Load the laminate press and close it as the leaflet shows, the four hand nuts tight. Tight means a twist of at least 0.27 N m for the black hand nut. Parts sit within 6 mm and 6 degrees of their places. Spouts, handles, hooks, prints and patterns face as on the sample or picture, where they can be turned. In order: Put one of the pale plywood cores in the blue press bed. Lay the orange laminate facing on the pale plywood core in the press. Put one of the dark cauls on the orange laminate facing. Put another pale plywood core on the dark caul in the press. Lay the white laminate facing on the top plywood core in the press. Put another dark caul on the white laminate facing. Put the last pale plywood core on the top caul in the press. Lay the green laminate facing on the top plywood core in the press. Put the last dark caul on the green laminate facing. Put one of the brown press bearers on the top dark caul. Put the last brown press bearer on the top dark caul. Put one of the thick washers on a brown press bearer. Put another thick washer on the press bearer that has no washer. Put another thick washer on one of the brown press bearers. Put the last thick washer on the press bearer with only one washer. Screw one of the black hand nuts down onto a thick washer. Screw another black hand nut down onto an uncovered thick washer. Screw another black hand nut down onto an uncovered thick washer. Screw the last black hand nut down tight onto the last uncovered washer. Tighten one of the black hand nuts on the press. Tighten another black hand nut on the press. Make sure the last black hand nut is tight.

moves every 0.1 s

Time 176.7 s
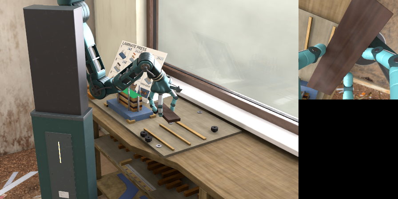C522 R512672648500600501406501465063t500449652i531518651m472516651e446651666

R495495455499524501500i498490498m504491498
R497496464499519500500i498491499m504491498
R498497475499513500500i498491499m504491498
R498498484499509500500i498491499m504491498
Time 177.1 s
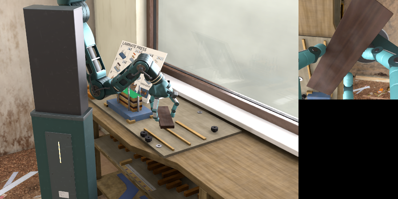C522 R510670633500600501400500490063t500449652i531518651m472516651e447649661

R499498491499505500500i498491498m504491498
Ri498491498m504491498
Ri498491498m504491498
Ri498491499m504491498
Ri499491499m504491498
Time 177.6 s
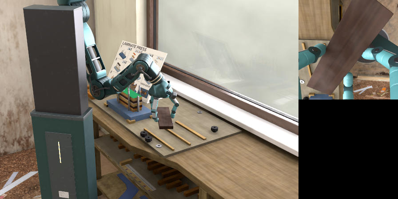C522 R510670632500600500400500493063t500449652i531518651m472516651e447649660

Ri499491499m504491498 B500500504
Ri498491498m504491498 B500500514
Ri498491498m504491498 B500500527
Ri498491499m504491498 B500500540
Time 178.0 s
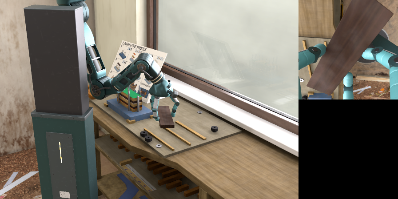C522 R511670636500600500401500489063t500449652i531518651m472516651e447649662

R500500501i499491499m504491498 B500500550
Ri499491499m504491498 B500500560
Ri498491499m504491498 B500500568
R500499501i498491499m504491498 B500500574
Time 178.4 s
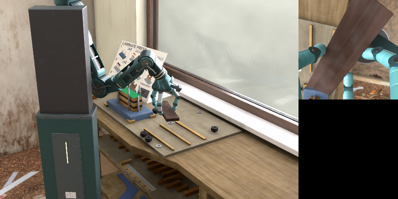C522 R514670653500600500404500473063t500449652i531518651m472516651e446649667

Ri498491498m504491498 B500500577
Ri498491498m504491498 B500500578
Ri498491498m504491498 B500500578
Ri499491499m504491498 B500500575
